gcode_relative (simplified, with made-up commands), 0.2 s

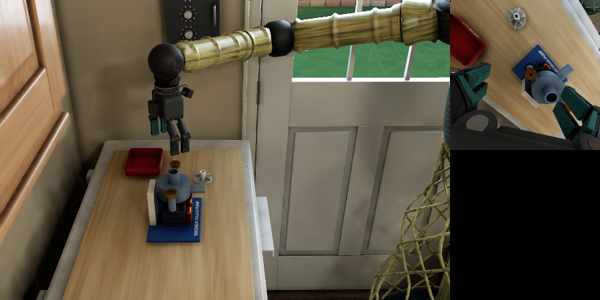R 870 -280 1067, 1 0 -100, -18 98 -1, 112. Base. Camera 1139 868 1738, -30 -81 -51, -94 35 0

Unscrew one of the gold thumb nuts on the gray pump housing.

G91 G1 X-0.1 Y0.3 Z0.3
